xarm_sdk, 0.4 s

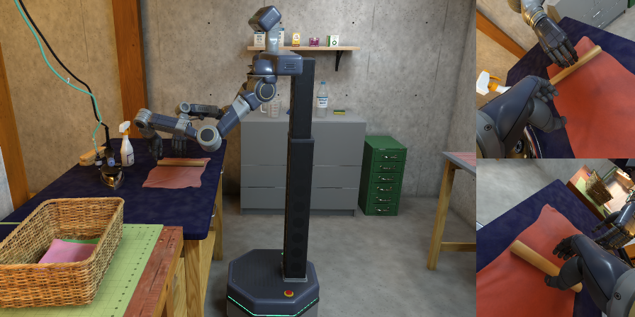R 468 -33 931, 0 0 -100, -2 100 0, 50, tips 15 14 125, 21 79 126, 3 79 126, -13 80 121, -28 81 109. L 565 128 968, 0 -2 -100, 0 100 -2, 49, tips 15 -15 124, 21 -79 125, 3 -79 125, -13 -79 122, -27 -82 109. Base. Camera 127 1774 1511, 3 -95 -32, -100 -3 0
right.set_servo_cartesian([467.9, -33.3, 930.7, 180.0, 0.0, -178.6])
right.set_gripper_position(438)
right.move_thumb(15.0, 14.5, 124.6)
right.move_index(20.8, 79.2, 125.7)
right.move_middle(3.4, 78.8, 125.8)
right.move_ring(-12.6, 79.9, 121.4)
right.move_little(-27.7, 81.4, 109.5)
left.set_servo_cartesian([564.7, 127.8, 967.7, -178.6, -0.1, 179.8])
left.set_gripper_position(432)
left.move_thumb(15.2, -15.0, 124.3)
left.move_index(21.3, -78.9, 125.3)
left.move_middle(3.5, -78.6, 125.3)
left.move_ring(-13.0, -79.0, 121.7)
left.move_little(-27.2, -81.6, 109.1)
base.move(0.0, 0.0, 0.0)

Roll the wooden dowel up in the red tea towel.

right.set_servo_cartesian([421.9, -80.9, 928.0, 180.1, 0.0, -179.3])
right.set_gripper_position(440)
right.move_thumb(15.0, 14.6, 124.6)
right.move_index(20.8, 79.4, 125.7)
right.move_middle(3.4, 79.0, 125.9)
right.move_ring(-12.6, 79.4, 121.4)
right.move_little(-27.6, 80.7, 109.4)
left.set_servo_cartesian([562.6, 49.7, 961.0, -179.5, 0.1, 180.0])
left.set_gripper_position(435)
left.move_thumb(15.3, -15.1, 124.3)
left.move_index(21.0, -78.4, 125.3)
left.move_middle(3.5, -78.7, 125.3)
left.move_ring(-12.9, -78.4, 121.7)
left.move_little(-27.2, -81.7, 109.0)
